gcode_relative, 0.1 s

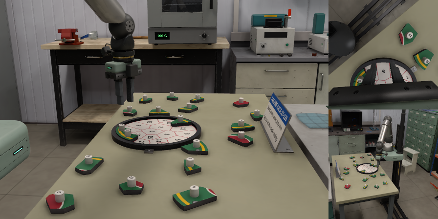R 320 442 80, 0 0 -100, 53 85 0, 32. Base. Camera 585 -591 354, -13 95 -28, 99 13 -2

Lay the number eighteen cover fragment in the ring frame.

G91 G1 X-2.2 Y23.1 Z-5.0 A0.4 B0.1 C-1.6 S32.0
